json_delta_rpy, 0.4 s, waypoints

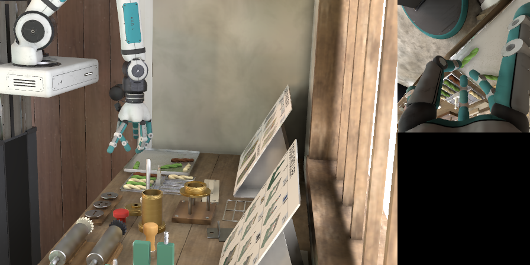R 335 115 891, 0 -3 -100, 100 5 0, 25, tips 0 -20 146, 111 -36 131, 12 16 146, -12 17 146, -113 -36 129. Base. Camera 1112 -1691 1423, -29 93 -24, 95 30 2

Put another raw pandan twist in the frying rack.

{"arm": {"position": {"x": -15.7, "y": 4.8, "z": -14.9}, "rotation": {"roll": -0.2, "pitch": 0.1, "yaw": 13.4}, "thumb": {"thumb_x": 0.0, "thumb_y": -0.1, "thumb_z": 0.0}, "index": {"index_x": 2.5, "index_y": -0.9, "index_z": -2.8}, "middle": {"middle_x": -0.1, "middle_y": -0.2, "middle_z": 0.0}, "ring": {"ring_x": 0.0, "ring_y": 0.1, "ring_z": 0.0}, "little": {"little_x": 0.7, "little_y": 0.3, "little_z": 0.5}}}
